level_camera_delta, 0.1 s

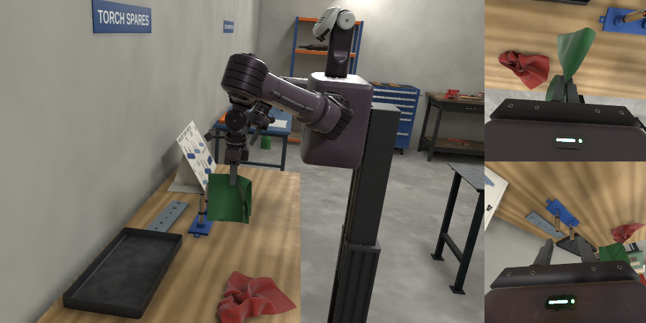R 52 457 1650, -36 85 -39, 73 0 -68, 46. L 2 472 1210, 0 100 0, 14 0 99, 3. Base. Camera 775, 2 32 95, 100 -7 0

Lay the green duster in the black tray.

R500500499 L500500499500500500497 B514550500
